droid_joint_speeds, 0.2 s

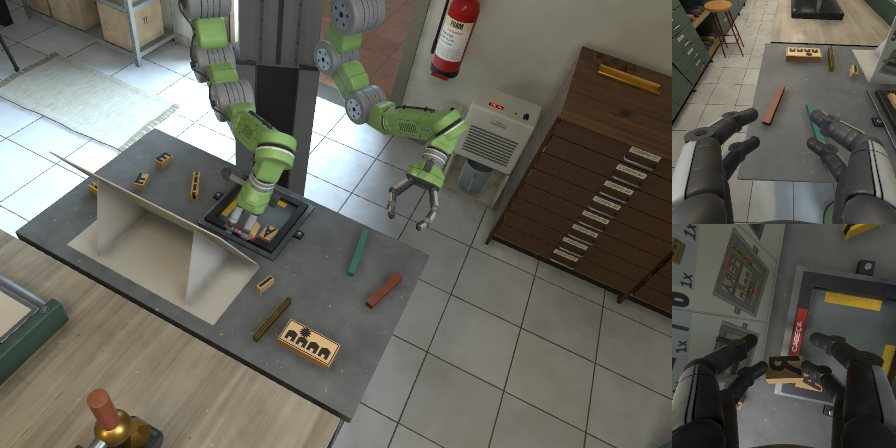R joints -21 19 57 36 60 -165 -71, 562 -76 80, -3 -27 -96, -94 33 -6, 58, tips 18 -37 146, 18 37 146, -18 27 146, -18 -27 146. L joints 35 -18 70 67 81 -108 73, 574 319 136, 69 -40 -60, -50 -87 0, 58, tips 18 37 147, 18 -37 147, -18 -37 146, -18 36 147. Torso joints 683. Base. Camera 1375 -31 1007, -66 15 -74, 7 99 14

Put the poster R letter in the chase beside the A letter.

[-0.44, 0.39, -0.58, -0.07, -0.84, -0.01, -0.67, 0.54, 0.000, 0.000, 0.000, 0.000, 0.000, 0.000, 0.000, 0.000, 0.000, 0.000, 0.000, 0.000, 0.00, 0.00, 0.00, 0.00, 0.00, 0.00, 0.00, 0.54, 0.000, 0.000, 0.000, 0.000, 0.000, 0.000, 0.000, 0.000, 0.000, 0.000, 0.000, 0.000, 0.000, 0.000, 0.000, 0.00]
